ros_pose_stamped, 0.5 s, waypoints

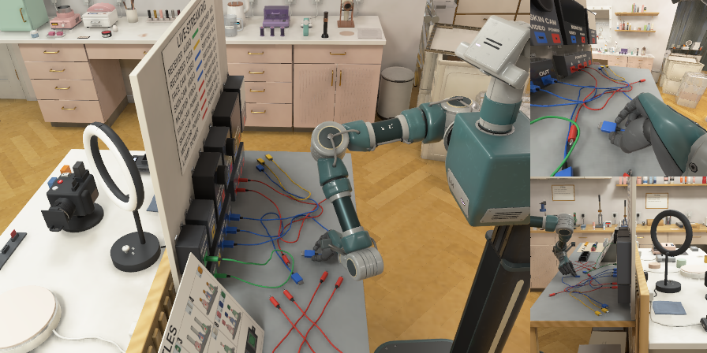R 434 -53 19, 55 -32 -77, -23 -95 23, 7, tips 15 31 125, 15 63 125, 6 43 74, -10 40 66, -22 39 60. Base. Camera 576 896 972, 0 -81 -58, -100 3 -3
pose: {position: {x: 0.4345, y: -0.0534, z: 0.0189}, orientation: {x: 0.939, y: -0.074, z: 0.303, w: 0.147}}
gripper: {position: 0.0074}
thumb: {thumb_x: 0.0152, thumb_y: 0.0310, thumb_z: 0.1245}
index: {index_x: 0.0151, index_y: 0.0635, index_z: 0.1254}
middle: {middle_x: 0.0065, middle_y: 0.0433, middle_z: 0.0741}
ring: {ring_x: -0.0097, ring_y: 0.0401, ring_z: 0.0659}
little: {little_x: -0.0216, little_y: 0.0387, little_z: 0.0596}
base: {forward: 0.0000, left: 0.0000, turn_left: 0.000}

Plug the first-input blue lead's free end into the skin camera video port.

pose: {position: {x: 0.4338, y: -0.0553, z: 0.0162}, orientation: {x: 0.942, y: -0.087, z: 0.307, w: 0.108}}
gripper: {position: 0.0000}
thumb: {thumb_x: 0.0153, thumb_y: 0.0394, thumb_z: 0.1222}
index: {index_x: 0.0161, index_y: 0.0548, index_z: 0.1234}
middle: {middle_x: 0.0065, middle_y: 0.0434, middle_z: 0.0697}
ring: {ring_x: -0.0097, ring_y: 0.0401, ring_z: 0.0616}
little: {little_x: -0.0205, little_y: 0.0399, little_z: 0.0562}
base: {forward: -0.0001, left: 0.0000, turn_left: 0.000}
